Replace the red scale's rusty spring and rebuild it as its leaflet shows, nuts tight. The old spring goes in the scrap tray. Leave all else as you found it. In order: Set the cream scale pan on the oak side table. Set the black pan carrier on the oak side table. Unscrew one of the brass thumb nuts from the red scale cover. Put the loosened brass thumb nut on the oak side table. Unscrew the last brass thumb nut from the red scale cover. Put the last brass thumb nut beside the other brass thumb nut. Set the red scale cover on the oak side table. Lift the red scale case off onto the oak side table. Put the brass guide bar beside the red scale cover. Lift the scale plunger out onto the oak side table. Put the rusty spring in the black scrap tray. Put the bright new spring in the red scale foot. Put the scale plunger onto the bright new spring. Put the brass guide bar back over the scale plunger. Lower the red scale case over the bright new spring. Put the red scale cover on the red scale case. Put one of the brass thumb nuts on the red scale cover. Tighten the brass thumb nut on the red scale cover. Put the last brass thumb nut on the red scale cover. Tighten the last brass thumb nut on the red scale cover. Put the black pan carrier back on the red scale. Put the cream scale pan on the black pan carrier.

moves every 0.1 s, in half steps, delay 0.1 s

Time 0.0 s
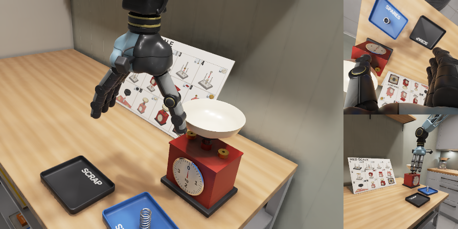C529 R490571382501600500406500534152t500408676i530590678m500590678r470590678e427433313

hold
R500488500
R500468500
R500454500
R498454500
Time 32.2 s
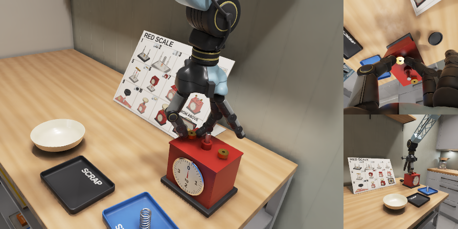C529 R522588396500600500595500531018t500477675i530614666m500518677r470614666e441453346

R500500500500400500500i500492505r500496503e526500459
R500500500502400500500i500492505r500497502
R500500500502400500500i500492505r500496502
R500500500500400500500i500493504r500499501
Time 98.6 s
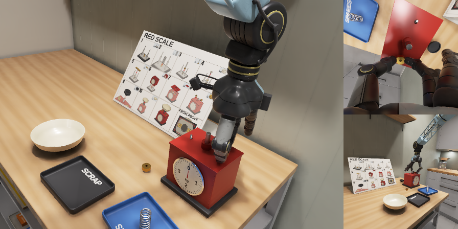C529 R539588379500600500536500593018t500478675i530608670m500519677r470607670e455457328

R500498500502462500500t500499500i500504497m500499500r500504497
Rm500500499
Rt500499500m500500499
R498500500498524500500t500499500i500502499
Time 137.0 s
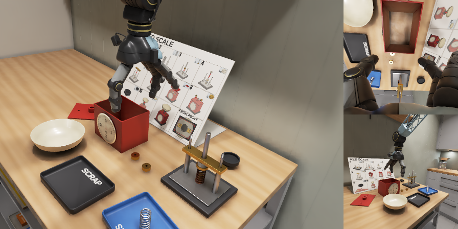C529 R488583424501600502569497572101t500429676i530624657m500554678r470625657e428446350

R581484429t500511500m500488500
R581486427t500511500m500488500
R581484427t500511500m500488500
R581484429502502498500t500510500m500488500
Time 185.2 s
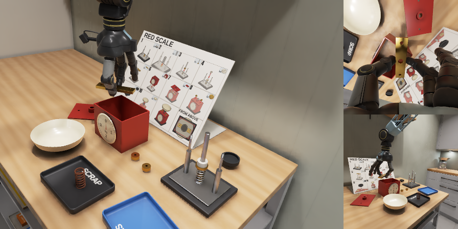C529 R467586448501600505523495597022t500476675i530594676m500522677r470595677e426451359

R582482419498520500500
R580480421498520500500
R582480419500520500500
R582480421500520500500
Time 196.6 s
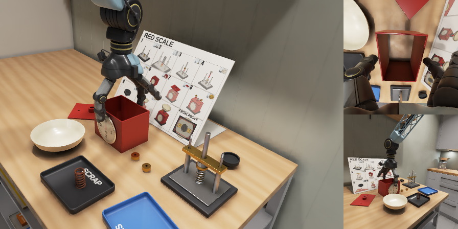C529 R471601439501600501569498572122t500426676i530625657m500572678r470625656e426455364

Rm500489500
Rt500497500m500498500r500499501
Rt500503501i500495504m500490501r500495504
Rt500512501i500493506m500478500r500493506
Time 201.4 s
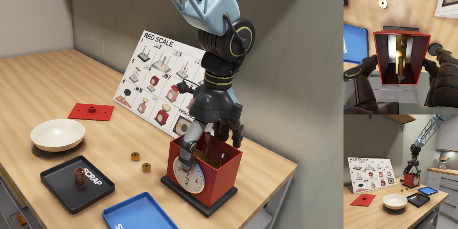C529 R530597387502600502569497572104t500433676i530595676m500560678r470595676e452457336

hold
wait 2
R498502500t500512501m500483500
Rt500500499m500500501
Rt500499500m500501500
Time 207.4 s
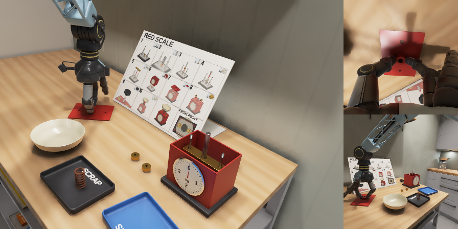C529 R439620475500600500497500600020t500477675i530617664m500520677r470615665e421476388

R500472500i500495503r500495504
R507458493500502500500i500498501r500494504
R522454478500506500500
R540460460500510500500
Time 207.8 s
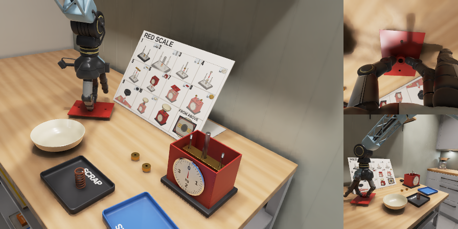C529 R439615475500600500498500600020t500477675i530605672m500521677r470608670e421474386

R558460442500514500500
R571458430500518500500
R577456426500518500500
R577456426498518502500
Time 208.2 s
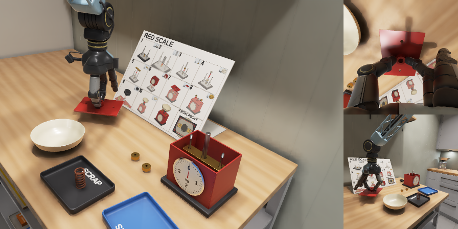C529 R450607464500600500507500600020t500477675i530603673m500521677r470605672e424465377

R575456428498518502500
R577456426498520500500
R577458424500520500500
R575456426500518500500
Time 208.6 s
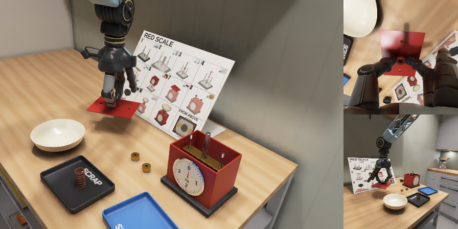C529 R466598449500600500520500598020t500477675i530603673m500521677r470605672e428458366

R577456426498518500500
R575458426498518500500
R577458428498520500500
R577456426500520500500
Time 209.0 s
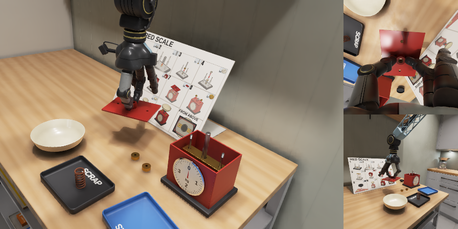C529 R482590434500600500533500594020t500477675i530603673m500521677r470605672e431452355

R577456428500518500500e517482450
R575456426498518500500
R577456426498518500500
R575458428500518500500
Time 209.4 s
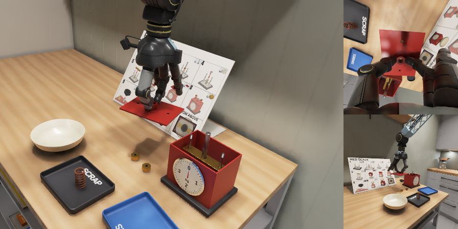C529 R498581418500600500546500589020t500477675i530603673m500521677r470605672e435448345

R569460431500518500500
R566468435500516500500
R560482442498514500500
R564494439498516500500
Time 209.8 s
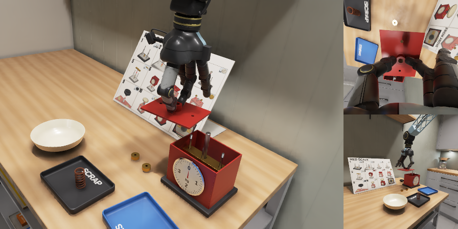C529 R512573404499600500556500583020t500477675i530603673m500521677r470605672e437446338

R573498432498518500500
R573500428500518498500
R564498437500516498500
R542498458500512500500
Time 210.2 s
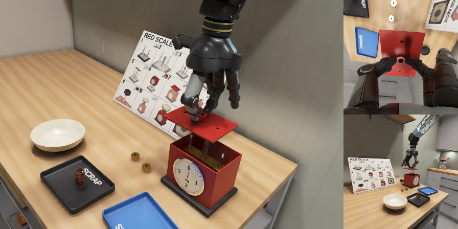C529 R527573391499600500566501575020t500477675i530603673m500521677r470605672e443448334

R520498480
hold
R498498500
hold
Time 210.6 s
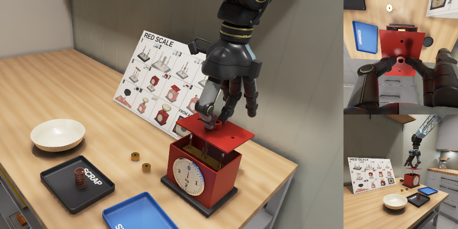C529 R532573385499600500570501572020t500477675i530603673m500521677r470605672e445449332

R500500500
R496504504500500498500
R493506507
R491506507502498498500
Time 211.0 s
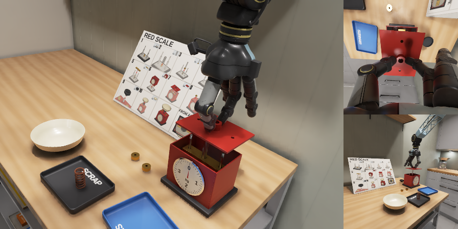C529 R532573385500600500570500572020t500477675i530603673m500521677r470605672e445449332

R492506505
R494506503
R494508505
R496508504
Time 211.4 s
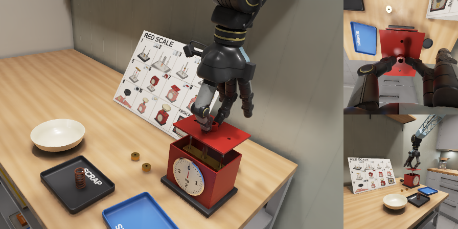C529 R531575386501600501569499572020t500477675i530603673m500521677r470605672e444449333

R496510502
R498510500
R498510500
R500510500
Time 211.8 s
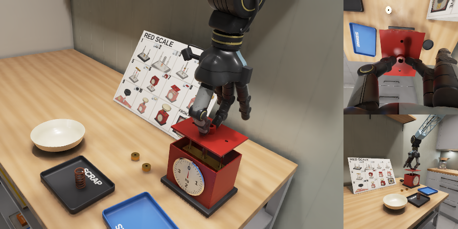C529 R530577387501600500569499572020t500477675i530603673m500521677r470605672e445450333

R500510500
R500510500
R500510498
R500510498
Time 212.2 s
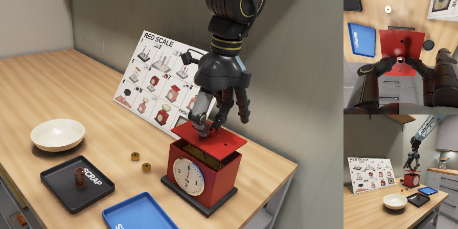C529 R530580387501600500569499572020t500477675i530603673m500521677r470605672e446451334

R500510500
R500510500
R500510500
R500510500
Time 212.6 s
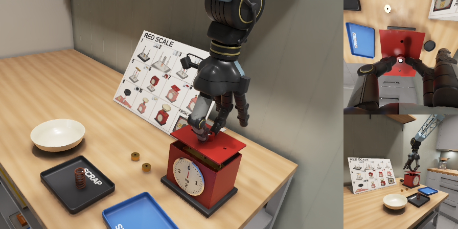C529 R530582387501600501569499572020t500477675i530603674m500521677r470605672e447452334

R500510500
R498510500
R498510500
hold
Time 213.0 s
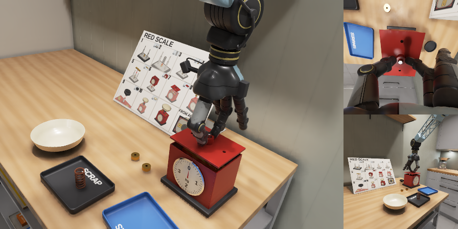C529 R530584387501600501569499572020t500477675i530603674m500521677r470605672e447452335

hold
hold
R500498498
R500500498
R500502500
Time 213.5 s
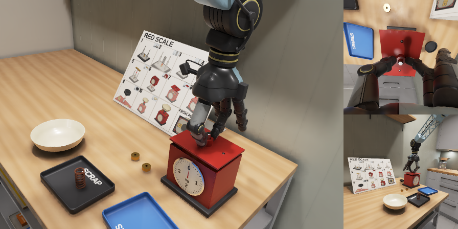C529 R530585387501600501569499572020t500477675i530603674m500521677r470605672e448453335

R498504500
R498508500
R498510500
R500510500
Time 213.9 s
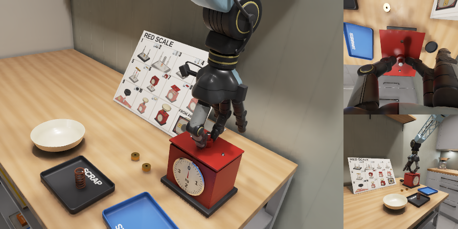C529 R530587387501600501569499572020t500477675i530603674m500521677r470605672e448453335

R500506500
hold
hold
R500500498500498500500t500510497i500504497m500485495
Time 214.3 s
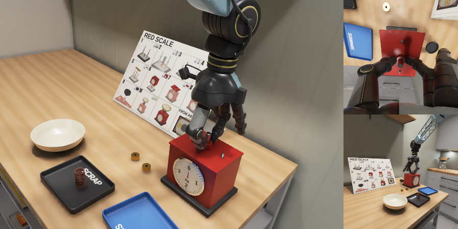C529 R530588387501600501569499572020t500477675i530603674m500521677r470605672e448454336

Rt500503499i500502499m500495499
Rt500499500i500501500m500501500
hold
Rt500499500
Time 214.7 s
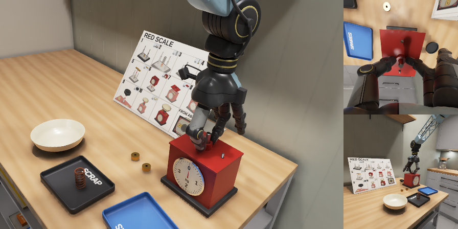C529 R530588387501600501568499573023t500476675i530603674m500523678r470605672e449454335

Rt500499500i500499500m500500499
Rt500496500i500504498m500503500r500504498
Rt500495500i500503499m500504500
Rt500495500i500501500m500504500
R498496500t500496500i500502499m500502500
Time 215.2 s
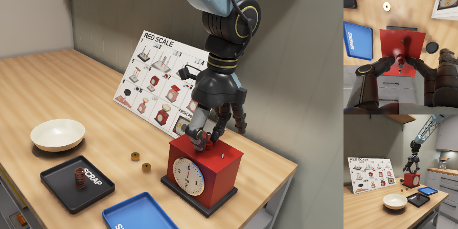C529 R530588387501600501568499573031t500472675i530606672m500526677r470608670e449454335

R498472502
R498444502t500499500i500508495r500505496
R496428502i500508495r500508494e478472480
R488436505i500517486m500500501r500516487
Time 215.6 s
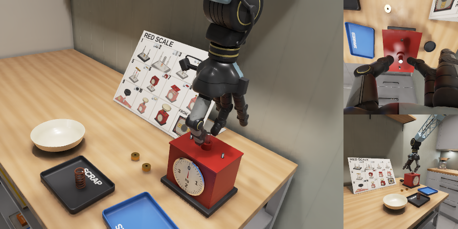C529 R530581387501600501568499573034t500470675i530609670m500527677r470610669e446451334

R474466517t500501500m500499500r500513490
R453498529500502502500t500506499i500508493m500491498r500504496
R432524541t500499500i500508493m500500501r500503497
R420536546498504500500t500504499i500505495m500493498r500499500
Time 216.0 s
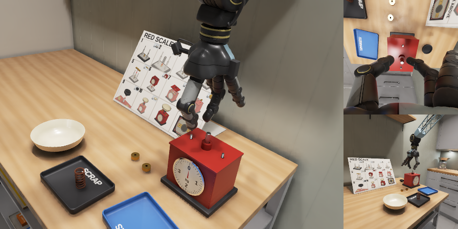C529 R523576391501600501569499572028t500472675i530618663m500523677r470621660e442447333

R413542551t500499501m500505502r500503497
R413542551500502500500i500505496m500504501r500503497
R428542540500502502500i500503497r500503497
R441544532i500503497r500503497
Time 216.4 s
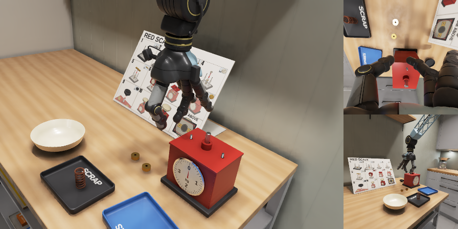C529 R505584401501600500570499571031t500471676i530619662m500526678r470617663e436446339

R449562529500502500500i500505496
R447580532500502500500i500508493r500505496
R447590532500502500500r500506495
R449588529i500504496
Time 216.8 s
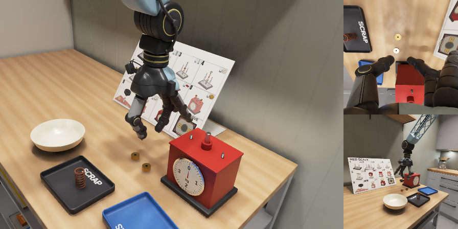C529 R494598407500600500572500570033t500471676i530623659m500527678r470617664e435449347

R454576525500502500500r500505496
R464558520r500505496
R481532510r500505496
Rr500503497
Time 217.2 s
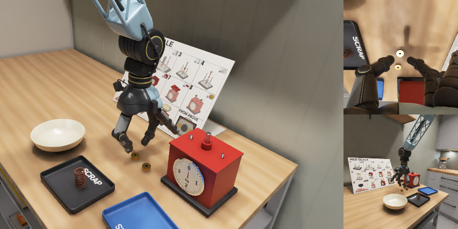C529 R486613413500600499572500569033t500471676i530624657m500527678r470622659e436456356

hold
Rr500502498
R500504500
R500520500
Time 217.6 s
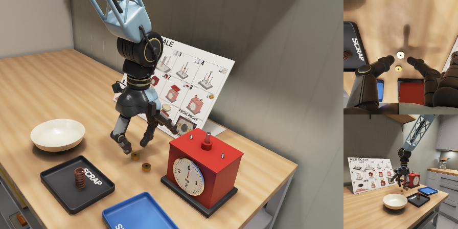C529 R486613412500600500572500569033t500471676i530625657m500527678r470624657e436455356

R500538500t500502500m500498500
R500540500t500505500m500494500
R500528498t500509500m500491500
R500514498m500497500
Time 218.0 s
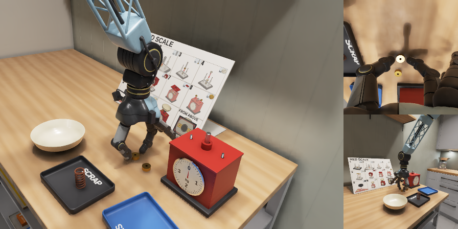C529 R486620412500600500572500569027t500473676i530625657m500524678r470625657e438459359

Rt500504499i500499502m500494498r500499501
Rt500507497i500494505m500488495r500493506
Rt500510496i500493506m500481493
Ri500490508r500493506
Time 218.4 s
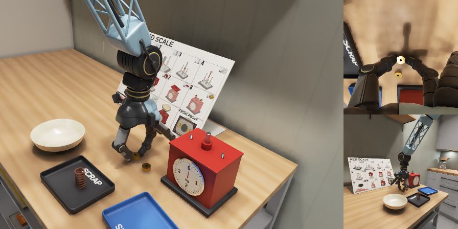C529 R486621412500600500572500569019t500478676i530621660m500520678r470622660e439460359

Rt500511496i500493505r500492506
R500496500i500495503r500492506
R500478500i500498501r500492506
R504458498500498500500i500501499r500492505
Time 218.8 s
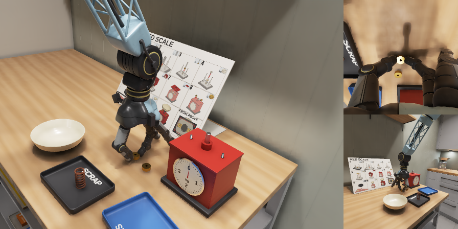C529 R486619412500600500572500569018t500478675i530605672m500519677r470611668e438459359

R517440490500492500500r500492505
R534432478500486500500
R549422469500480500500i500505497r500494503
R557414464500476502500
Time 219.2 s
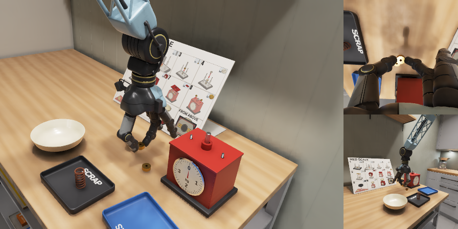C529 R490608409501600500567500574018t500478675i530603673m500519678r470604672e437454353

R559410464500474502500
R560414462500476500500r500496502e508474437
R558422462500476500500e508480445
R558430462500476500500r500496502
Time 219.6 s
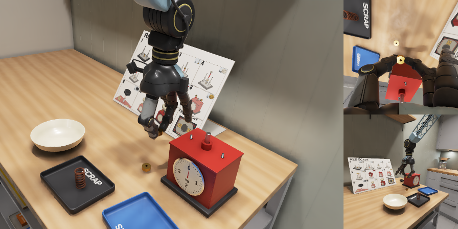C529 R502590402501600500553499585018t500478675i530608670m500519678r470599675e438448341

R566438459500472502500
R574444454500470500500
R574452452500470500500
R566464459500472500500
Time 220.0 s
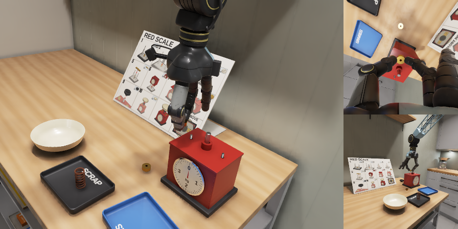C529 R517577393500600501535499594018t500478675i530608670m500519678r470596676e441446331

R566480459498472500500
R568496455498472500500
R560512462500476500500
R547522471500480500500
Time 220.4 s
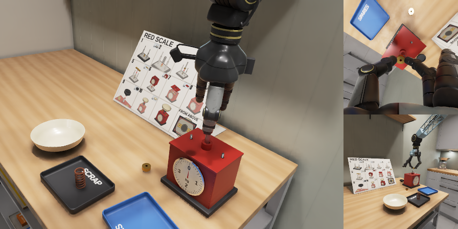C529 R530574384500600500515500599018t500478675i530608670m500519678r470596676e447448326

R540534476500484498500
R536540476500486498500
R522528484500490500500
hold
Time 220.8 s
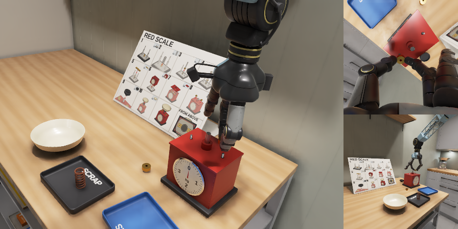C529 R538581379500600500504500600018t500478675i530608670m500519678r470596676e454454323

hold
hold
R502514498500500498500
R502526500498500498500
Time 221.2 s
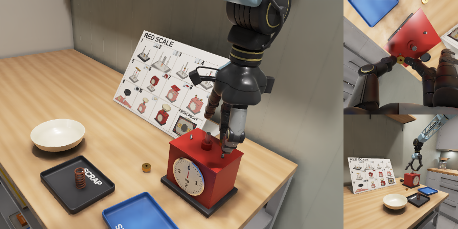C529 R539581379500600500503500600018t500478675i530608670m500519678r470596676e455455323

R500530500
R500522502
R498512500
hold
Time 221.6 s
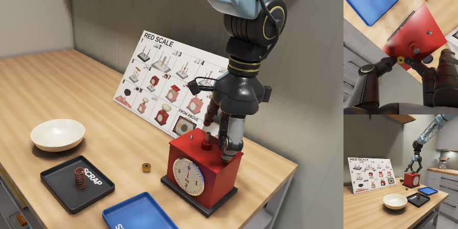C529 R539587379500600499503501600018t500478675i530608670m500519678r470596676e457457324

R500500500
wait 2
R500500500502502500500t500510496m500485494r500498500
R500500500502508500500
R500500500502540500500
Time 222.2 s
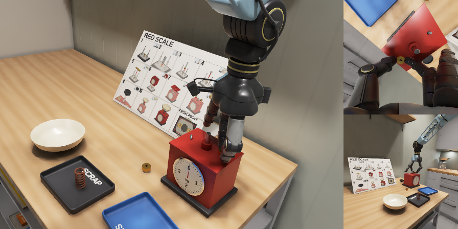C529 R539587379501600500504500600018t500478675i530608670m500519677r470595676e457457324

R500500502500574500500
R500498502500596500500t500511496m500483494
R500500500500600500500
R500500500500600500500t500513495m500482493e485498530
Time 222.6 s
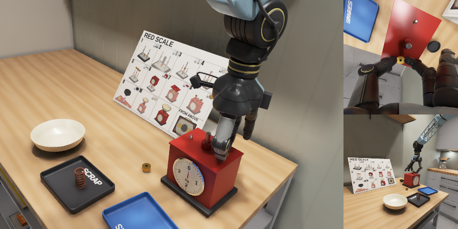C529 R539587379500600500554500584018t500478675i530608670m500519677r470594676e454456329

R500500500500600500500
R502500500500600500500t500512496m500483494
R500498500498598500500
R502500500498586500500t500508497m500489496
